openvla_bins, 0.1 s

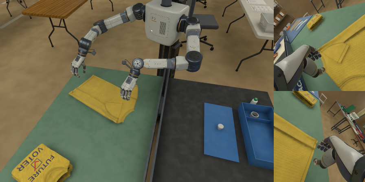R -412 -129 1313, 0 70 71, -61 56 -56, 41, tips 15 19 124, 21 75 126, 4 75 125, -13 76 122, -27 78 110. L -66 23 1159, 0 71 71, 61 -56 56, 41, tips 15 -19 124, 21 -75 125, 4 -75 125, -13 -76 122, -27 -78 110. Camera 1769, 0 -70 -71

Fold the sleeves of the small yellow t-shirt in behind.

135 119 133 128 128 128 110 128 128 128 128 128 128 128 128 128 128 128 128 128 128 128 135 118 136 128 128 128 109 128 128 128 128 128 128 128 128 128 128 128 128 128 128 128
